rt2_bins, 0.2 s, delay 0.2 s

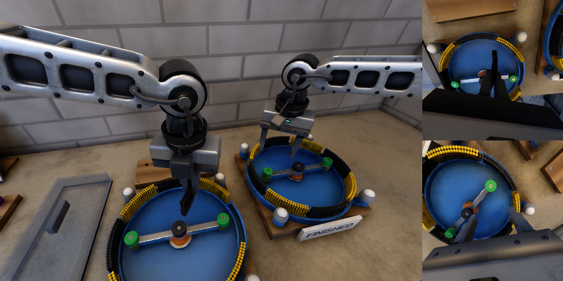R 451 -269 117, 0 0 -100, 56 83 0, 70. L 356 -23 143, 1 0 -100, -34 -94 0, 8. Base. Camera 124 -17 445, 76 -16 -63, -20 -98 0

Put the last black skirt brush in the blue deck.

0 128 128 128 128 128 128 92 115 105 128 127 128 149 255 128 128 128
